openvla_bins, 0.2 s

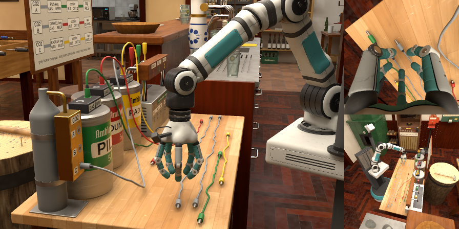R 19 161 1111, -1 98 18, 5 -18 98, 49, tips 0 -33 146, 31 -10 147, 19 26 147, -19 26 147, -31 -10 146. Base. Camera 547, 0 -96 -27

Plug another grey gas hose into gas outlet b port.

127 144 128 124 132 127 80 128 128 128 128 128 128 128 128 128 128 128 128 128 128 128 128 128 128
